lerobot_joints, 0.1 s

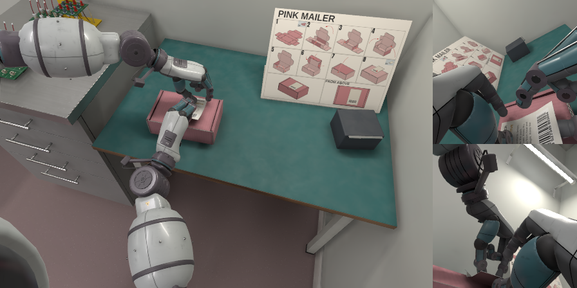R joints 3 17 -24 108 -93 -42 108, 632 -166 112, 91 -12 -40, 37 -22 90, 23, tips 21 28 153, 22 88 154, 9 54 93. L joints 78 20 -89 79 88 -29 -24, 713 -183 95, 8 -24 -97, -29 92 -25, 12, tips 17 -37 152, 23 -84 155, 9 -54 93. Torso joints 549. Base. Camera 103 -372 740, 56 12 -82, 21 -98 0
{"right_j1.pos": 3.4, "right_j2.pos": 16.6, "right_j3.pos": -24.3, "right_j4.pos": 108.2, "right_j5.pos": -93.0, "right_j6.pos": -42.0, "right_j7.pos": 107.5, "right_grip.pos": 19, "right_thumb_x.pos": 21.4, "right_thumb_y.pos": 28.1, "right_thumb_z.pos": 153.0, "right_index_x.pos": 22.3, "right_index_y.pos": 88.3, "right_index_z.pos": 154.5, "right_middle_x.pos": 9.0, "right_middle_y.pos": 54.0, "right_middle_z.pos": 92.6, "left_j1.pos": 77.9, "left_j2.pos": 20.1, "left_j3.pos": -89.4, "left_j4.pos": 79.1, "left_j5.pos": 88.1, "left_j6.pos": -29.1, "left_j7.pos": -23.7, "left_grip.pos": 10, "left_thumb_x.pos": 17.0, "left_thumb_y.pos": -36.9, "left_thumb_z.pos": 151.7, "left_index_x.pos": 22.6, "left_index_y.pos": -84.0, "left_index_z.pos": 154.9, "left_middle_x.pos": 8.8, "left_middle_y.pos": -54.1, "left_middle_z.pos": 92.8, "t1.pos": 549.4, "forward.pos": 0.0, "left.pos": 0.0, "turn_left.pos": 0.0}

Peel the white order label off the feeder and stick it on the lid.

{"right_j1.pos": 3.6, "right_j2.pos": 16.5, "right_j3.pos": -24.2, "right_j4.pos": 108.4, "right_j5.pos": -92.8, "right_j6.pos": -41.8, "right_j7.pos": 107.3, "right_grip.pos": 19, "right_thumb_x.pos": 22.1, "right_thumb_y.pos": 28.4, "right_thumb_z.pos": 153.1, "right_index_x.pos": 21.7, "right_index_y.pos": 88.1, "right_index_z.pos": 154.4, "right_middle_x.pos": 8.9, "right_middle_y.pos": 54.0, "right_middle_z.pos": 92.7, "left_j1.pos": 77.7, "left_j2.pos": 20.8, "left_j3.pos": -90.3, "left_j4.pos": 81.1, "left_j5.pos": 86.1, "left_j6.pos": -28.0, "left_j7.pos": -21.2, "left_grip.pos": 16, "left_thumb_x.pos": 23.2, "left_thumb_y.pos": -29.0, "left_thumb_z.pos": 153.7, "left_index_x.pos": 22.4, "left_index_y.pos": -83.8, "left_index_z.pos": 154.5, "left_middle_x.pos": 8.8, "left_middle_y.pos": -54.0, "left_middle_z.pos": 92.8, "t1.pos": 548.5, "forward.pos": -0.1, "left.pos": 0.0, "turn_left.pos": 0.0}
